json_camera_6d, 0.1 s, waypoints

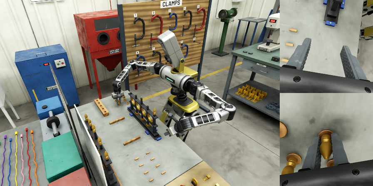R -206 95 1733, 4 84 53, -86 30 -41, 19. L 190 247 1117, -28 40 87, 86 -30 41, 55. Base. Camera 1019, -4 -84 -53
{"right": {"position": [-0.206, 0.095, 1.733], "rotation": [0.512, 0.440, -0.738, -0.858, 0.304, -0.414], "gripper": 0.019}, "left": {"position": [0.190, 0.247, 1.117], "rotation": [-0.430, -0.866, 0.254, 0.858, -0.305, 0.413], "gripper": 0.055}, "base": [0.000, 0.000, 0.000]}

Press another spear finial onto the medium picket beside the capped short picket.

{"right": {"position": [-0.205, 0.082, 1.719], "rotation": [0.511, 0.438, -0.739, -0.858, 0.307, -0.411], "gripper": 0.000}, "left": {"position": [0.190, 0.247, 1.117], "rotation": [-0.435, -0.864, 0.256, 0.856, -0.309, 0.414], "gripper": 0.055}, "base": [0.000, 0.000, 0.000]}
